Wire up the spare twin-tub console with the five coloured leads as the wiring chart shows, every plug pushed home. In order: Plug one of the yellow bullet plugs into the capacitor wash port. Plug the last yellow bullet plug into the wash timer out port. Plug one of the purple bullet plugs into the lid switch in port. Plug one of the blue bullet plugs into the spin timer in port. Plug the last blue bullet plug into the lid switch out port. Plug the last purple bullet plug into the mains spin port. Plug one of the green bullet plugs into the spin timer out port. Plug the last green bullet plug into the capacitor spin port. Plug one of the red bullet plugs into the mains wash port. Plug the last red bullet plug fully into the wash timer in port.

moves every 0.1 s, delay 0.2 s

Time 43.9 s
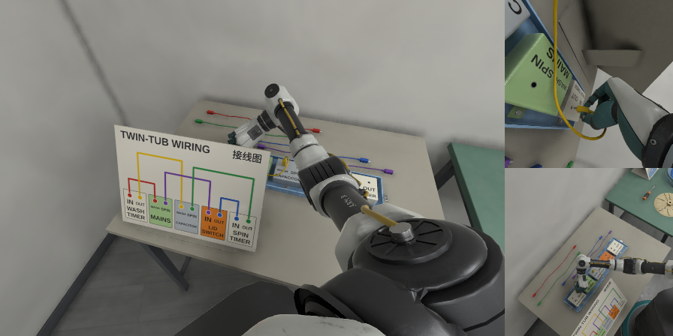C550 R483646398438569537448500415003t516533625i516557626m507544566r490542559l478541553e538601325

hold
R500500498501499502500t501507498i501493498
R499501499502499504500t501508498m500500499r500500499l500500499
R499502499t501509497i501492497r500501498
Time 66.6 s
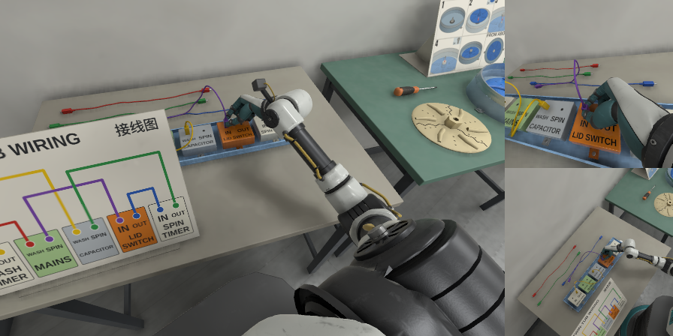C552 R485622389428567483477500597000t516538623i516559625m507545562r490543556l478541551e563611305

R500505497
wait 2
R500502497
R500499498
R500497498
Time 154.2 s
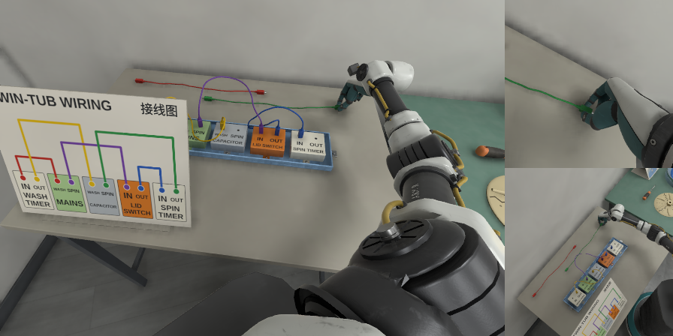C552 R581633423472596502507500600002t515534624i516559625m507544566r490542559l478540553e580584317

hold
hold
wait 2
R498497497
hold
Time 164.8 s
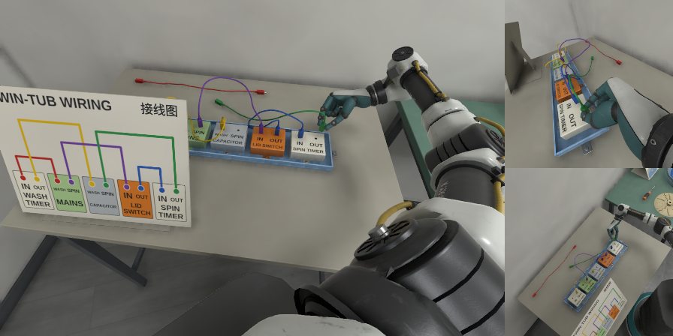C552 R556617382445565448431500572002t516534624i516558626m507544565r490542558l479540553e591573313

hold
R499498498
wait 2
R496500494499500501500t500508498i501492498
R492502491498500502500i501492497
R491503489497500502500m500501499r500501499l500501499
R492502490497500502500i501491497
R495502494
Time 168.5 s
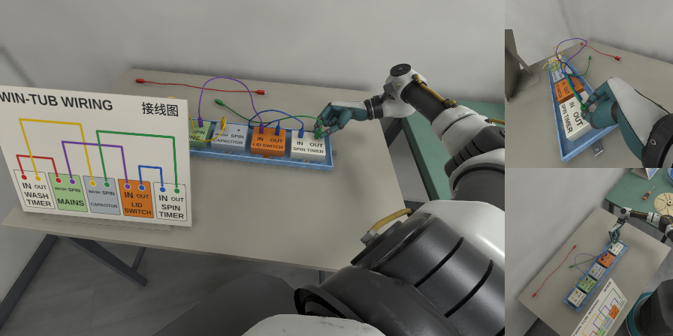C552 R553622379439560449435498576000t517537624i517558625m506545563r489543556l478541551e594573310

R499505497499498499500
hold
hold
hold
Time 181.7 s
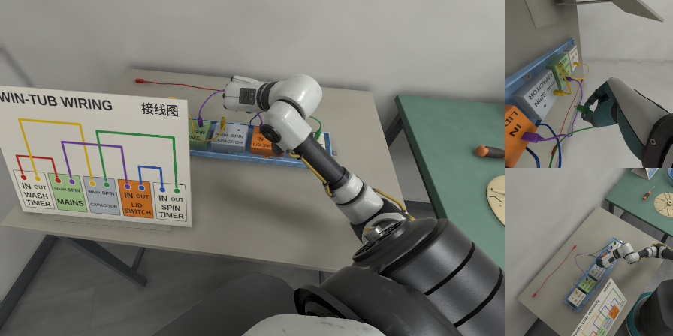C552 R493604381489562578401493492002t514535625i516558626m507545566r490542558l479541553e571612298

R499525503502494497500t502508497i501492497
R498516503t502508498
R499508502m500499501r500500501
hold
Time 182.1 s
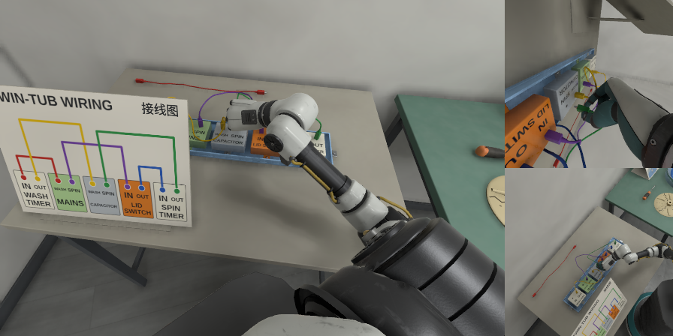C552 R493616382485560579402500482002t514535625i516558626m507545566r490542558l479541553e571614295

hold
hold
hold
R499501499502500499500t502510497i501490497m500500499r500500499
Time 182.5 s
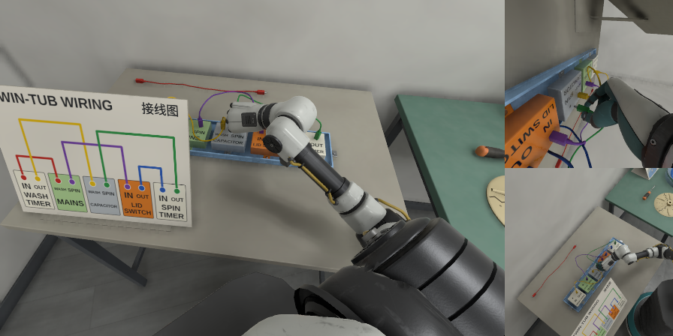C552 R493616383486560579402500482002t514535625i516558626m507544567r490542559l479541553e571614295

R499504500504500498500t502511497
R499505500504500498500m500501498r500500498l500501499
R499502500
R499502499
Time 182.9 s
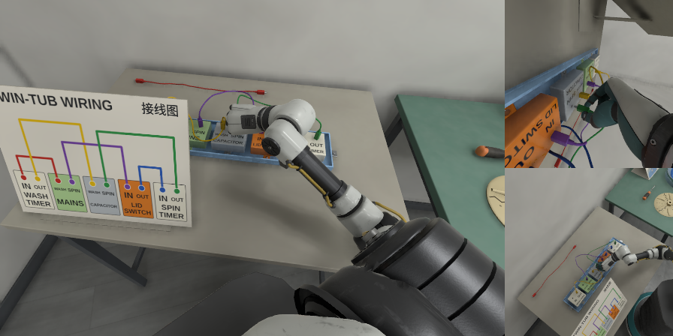C552 R493618383487557581402502482001t514535625i516559626m507544565r490542558l478541553e569616293

R499502499
hold
R500500499
hold
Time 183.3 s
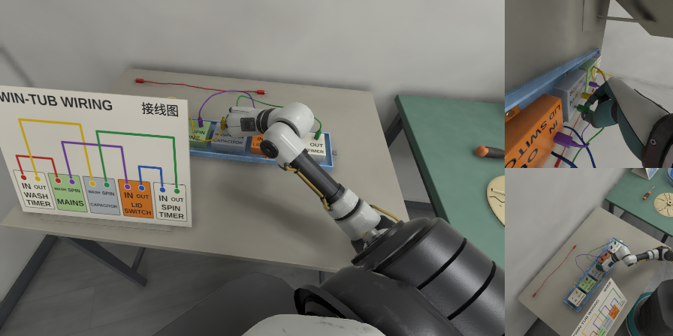C552 R493619383487557581402503482002t514535625i516559626m507545565r490542557l478541552e569616292

R499500499
R499500500t503511497i502489497m500500499r500501499l500500499
hold
Rt503513496i502487496m500500499
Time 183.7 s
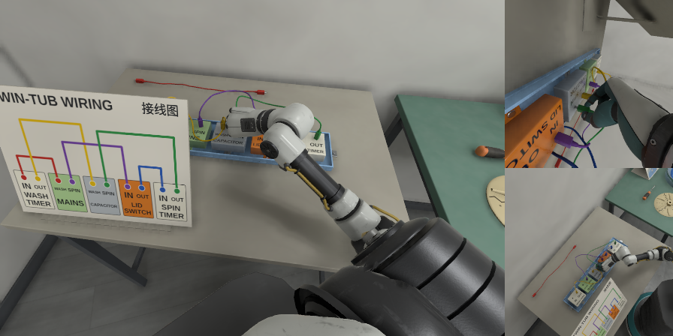C552 R493619383487557581402503482001t514536625i516559626m507545564r490542557l478541552e569617292

Rt503514496i502485495m500500499
Rt504519493i503480492
R501500499500500501500t505529487i505470485m500500501l501500501
R502501499500500502500t507537480i507462478l501500500
R503502500500500502500m499500500
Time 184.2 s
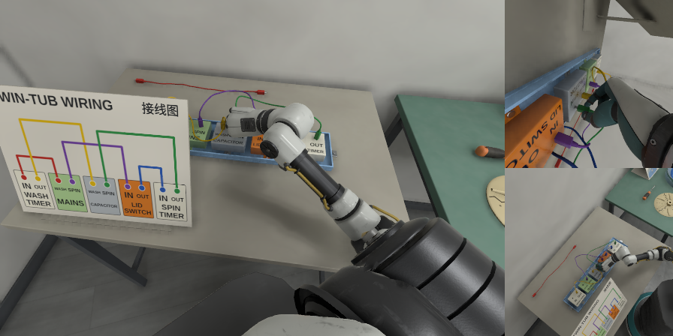C552 R493619383486557581402502482000t514536624i517558626m507545563r490543556l478541551e569616292

R502503500500501501500m500500499
R501504500500503500500t507536481
R500505500500506499500
R500506500499507499500
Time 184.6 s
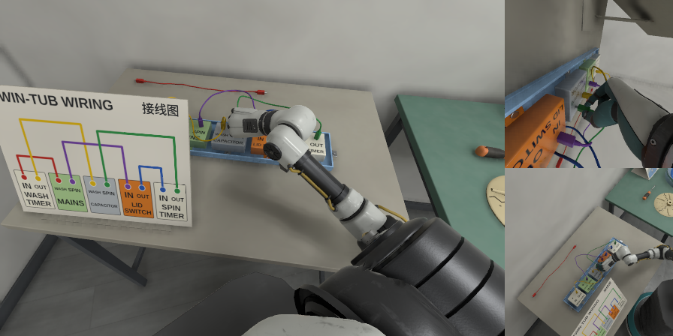C552 R494620383485556581401499483000t514538624i516559626m506545563r490543556l479541551e571616291

R501507501499505499500
R503508502500496499500
R505509502499488499500
R506508502499483498500
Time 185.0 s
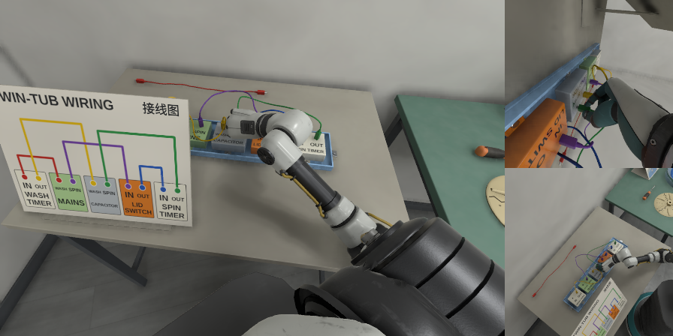C552 R494621384490556582401499489000t513538624i516559626m507545563r490543556l479541551e569618290

R506508502499483498500
R504505502499493499500
R501505501499505499500
R499505500499511499500t508533483
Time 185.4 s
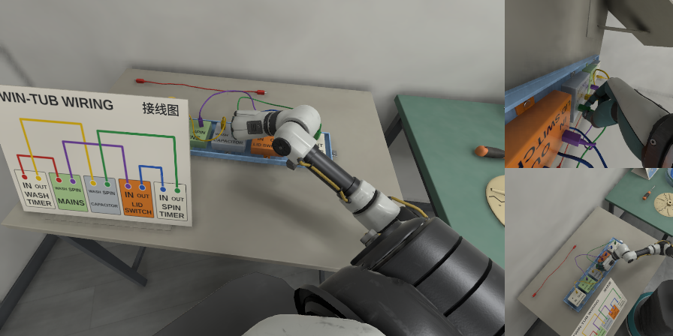C552 R494622384473555579405500468000t514539624i515560626m507545563r490543556l479541551e580608296

R499505500499512499500
R500505501499508499500
hold
hold
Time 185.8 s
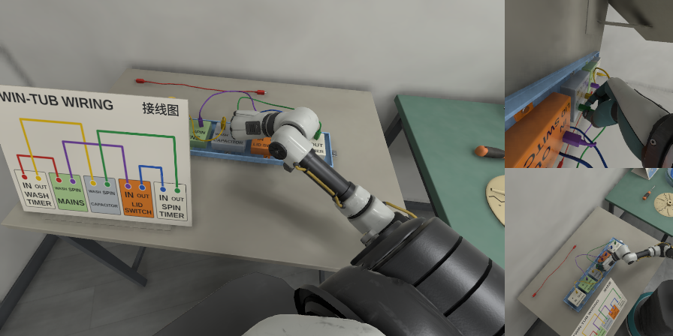C552 R494622384483556581402499480000t513539624i515560626m507545563r490543556l479541551e573615292

R501501501
R500498500499501498500
R500497500
R500496500
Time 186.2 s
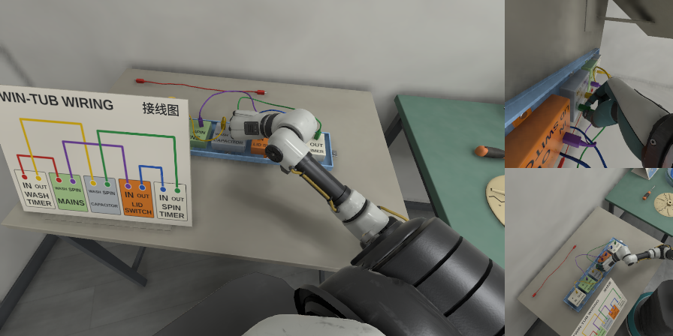C552 R494622384484556581402499481000t514539624i516560626m507545563r490543556l479541551e572615292

R500496500
hold
hold
R500498499t502518493i503478492
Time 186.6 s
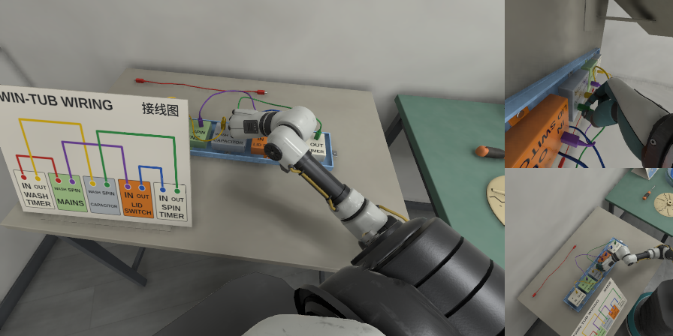C552 R494621383485557581402500482000t515539624i516560626m507545563r490543556l479541551e572615291

Rt499500500i500499500
R500498500t500498500i500502500
R500498500t501496500i500504500
Rt501494500i500504499m500500502r500499502l500499501
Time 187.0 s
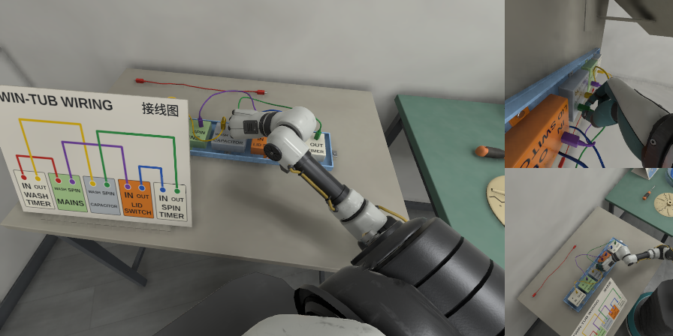C552 R494621383485557581402500482002t515537624i515562627m507545563r490543556l479541551e572615291

Ri500502498m500500504r500498504l500499504
Ri500500499m500499504l500499503
Ri500499500m500497505r500497504l500499505
R498498499i500498500m500498505r500498504
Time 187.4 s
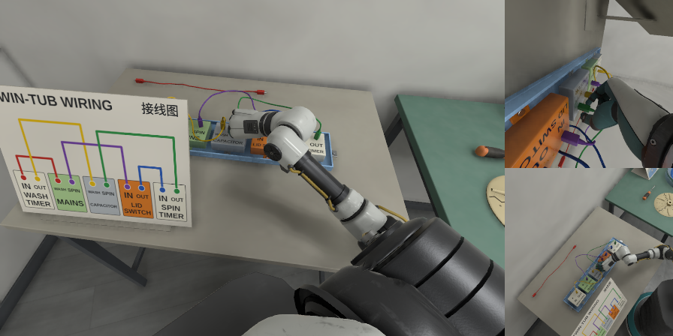C552 R494621384485557581402500482009t515531624i515565625m507544567r490541560l478540554e572615291

R498499499l501499504
Rr500500502
Rm499500502
Rr500501501l500500501
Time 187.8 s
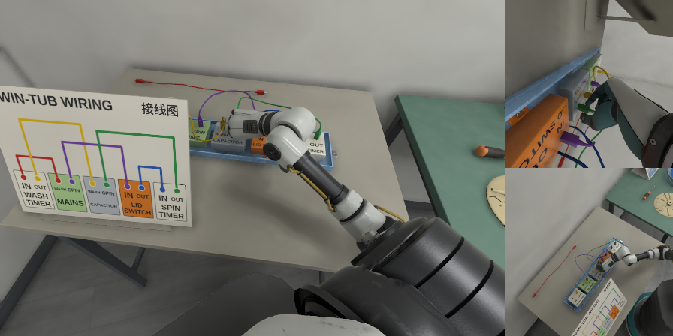C552 R494621384485557581402500482007t515531624i516563625m506542572r490539564l479539559e571616291

Rm500501502r500501501
R500494495t500497500i500503500r500501501
R502487488500501500500m500501501
R503475486501504500500
R503464492501508500500
R504453502500513500500t500499500
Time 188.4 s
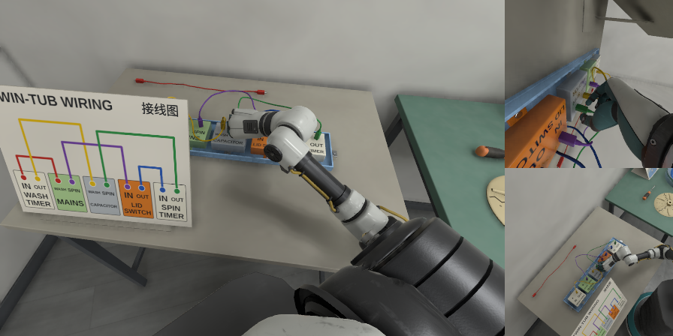C552 R495618381486557581401500483011t515529624i516566625m506543574r490540566l479539560e574614291

R508447510500518501500
R515446514500523502500
R522449515499527504500
R530456516497530504500
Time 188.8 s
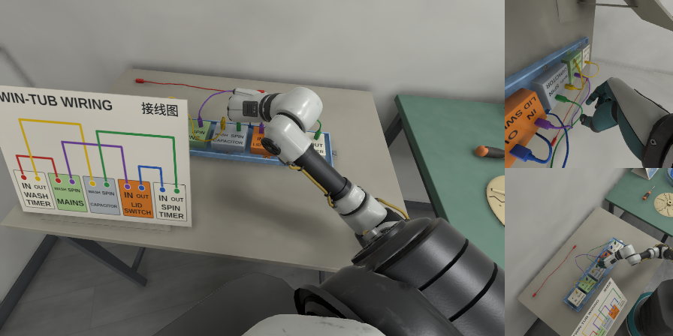C552 R499599383503556583400499504012t515528624i516566625m506543574r490540566l479539560e566614299

R536467516496531504500
R542480516495531502500
R547492516495531500500
R552500517494531498500
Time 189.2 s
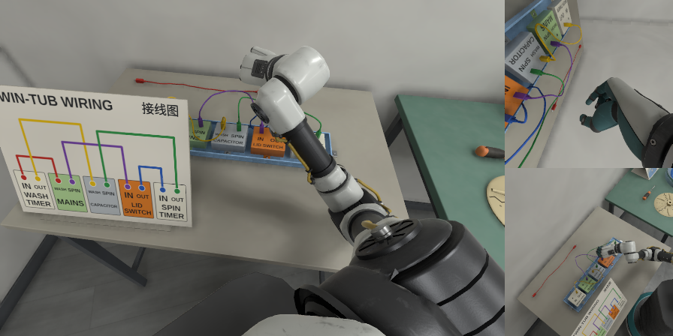C552 R513583389533561572411494545012t515528624i516566625m506543574r490540566l479539560e556611309

R555507517494529497500
R557511515494528496500
R559513514495528495500
R558513512496526494500
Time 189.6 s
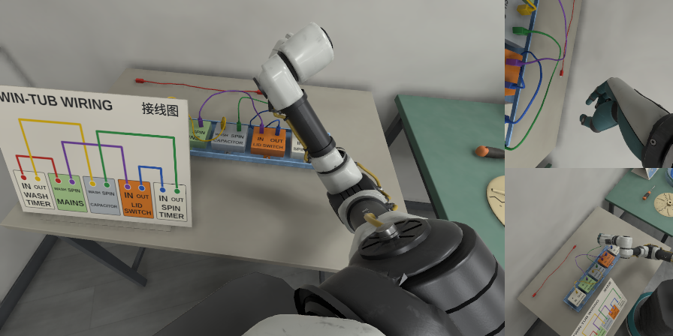C552 R537585395560566546438501579012t515528624i516566625m506543574r490540566l479539560e561605313

R558514510496525494500
R559514508497525495500
R560513507498525497500
R562513506499524498500
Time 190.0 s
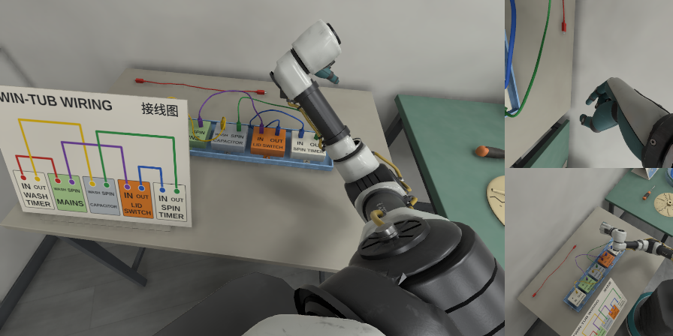C552 R561591399576563515472510596012t515528624i516566625m506543574r490540566l479539560e568599315

R561513504500524500500
R561513502502524501500
R562513501503524502500
R559512500504522502500
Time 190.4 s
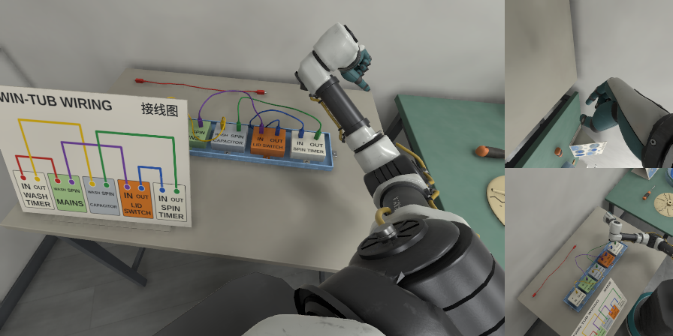C552 R587597400577563487508511599012t515528624i516566625m506543574r490540566l479539560e575592315

R554510498505520502500
R548509496504517502500
R540507496503513502500
R530506496503510501500
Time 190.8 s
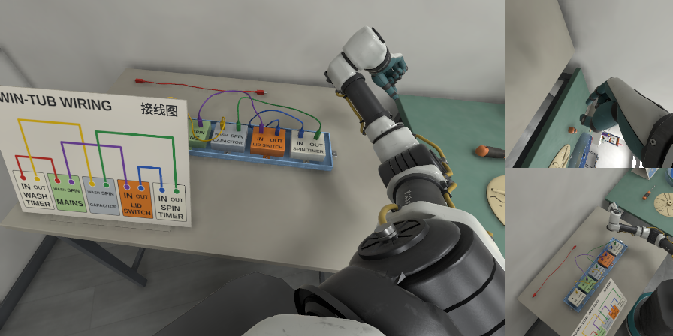C552 R611602400567566467539507592012t515528624i516566625m506543574r490540566l479539560e579587316

R522503495502507500500
R513501496502504500500
hold
hold
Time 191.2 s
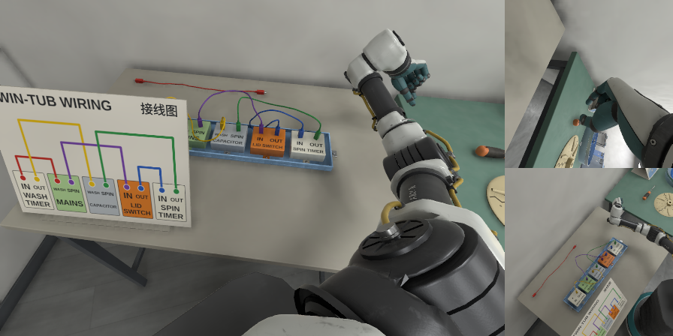C552 R623605398561569460551505586012t515528624i516566625m506543574r490540566l479539560e580585317

hold
hold
B500500504
R500498498 B500500516
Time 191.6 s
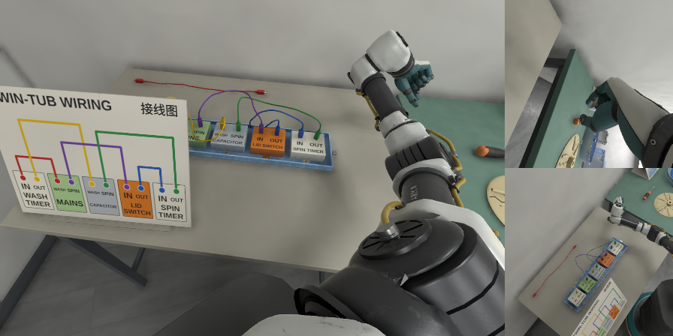C552 R623605398561569460552504586012t515528624i516566625m506543574r490540566l479539560e580585317

B499500533
B499501549
B499501561
B499501567
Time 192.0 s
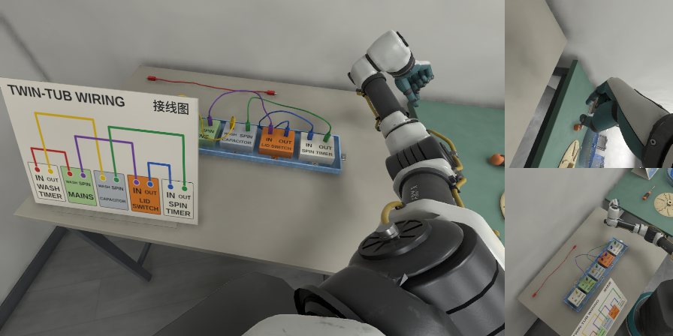C552 R623605398561569461551504586012t515528624i516566625m506543574r490540566l479539560e580584317

B498501569
B498501565
B499500556
B499500543
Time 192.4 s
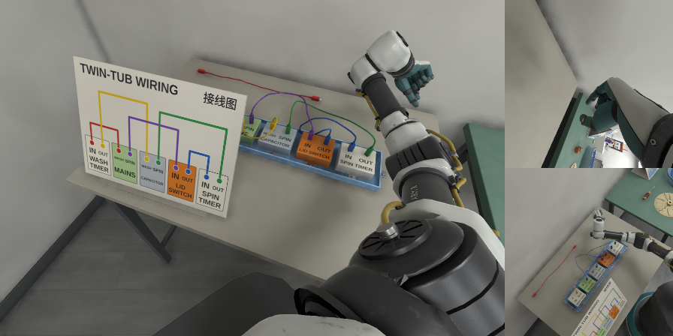C552 R624605398561569460551504586012t515528624i516566625m506543574r490540566l479539560e580584317

B499500528
B500500513
B501498513
B502494526
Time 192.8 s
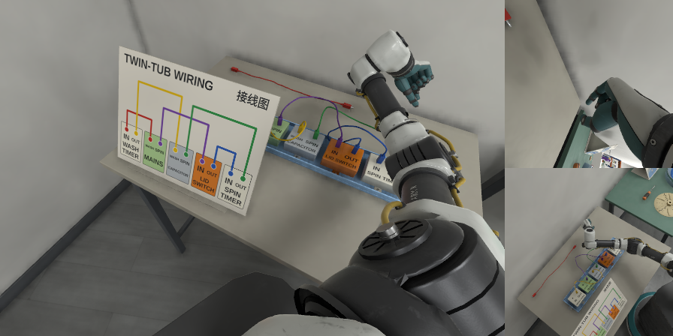C552 R624605398561569460552504586012t515528624i516566625m506543574r490540566l479539560e580585317

B503490544
B504487557
B505486565
B505486567
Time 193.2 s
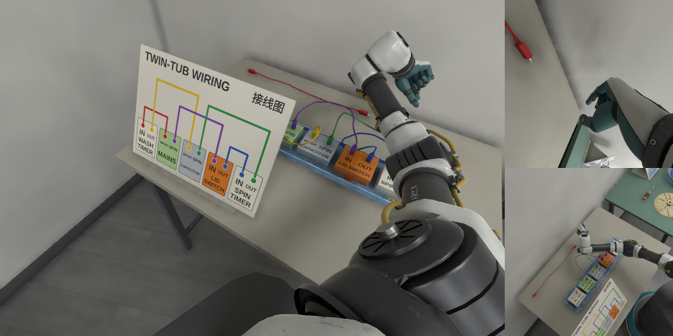C552 R624605398561569461551504586012t515528624i516566625m506543574r490540566l479539560e580585318

B505486564
B504488556
R499497497500500500500 B503491543
R500498497 B501495526
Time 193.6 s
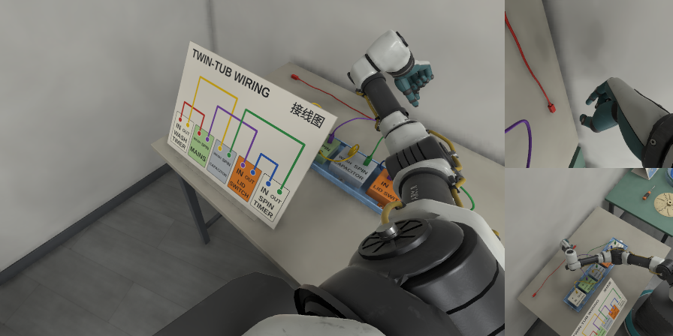C552 R623605398561569460551504586012t515528624i516566625m506543574r490540566l479539560e580584317

hold
hold
hold
hold
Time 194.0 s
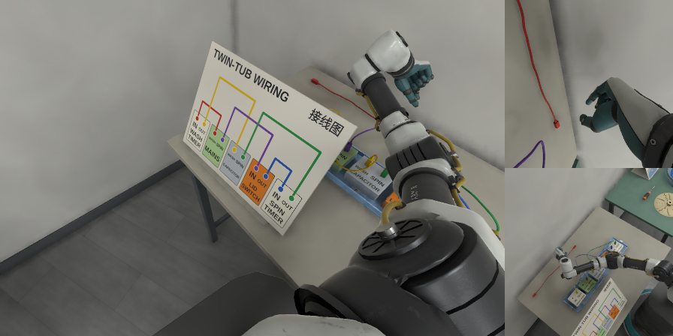C552 R623605398561569460552504586012t515528624i516566625m506543574r490540566l479539560e580584317

hold
hold
hold
hold
